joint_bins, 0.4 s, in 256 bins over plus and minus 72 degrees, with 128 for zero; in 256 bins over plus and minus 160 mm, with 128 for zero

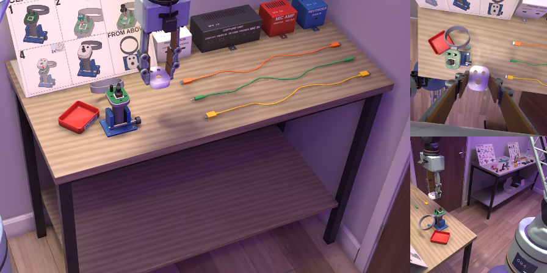R joints 68 30 110 1 41 -69, 292 -642 195, 1 2 -100, 0 -100 -2, 56. Torso joints 144. Base. Camera -1044 -53 1342, 63 -36 -69, -43 -90 7

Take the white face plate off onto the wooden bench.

131 140 128 128 116 125 67 128 128 128 128
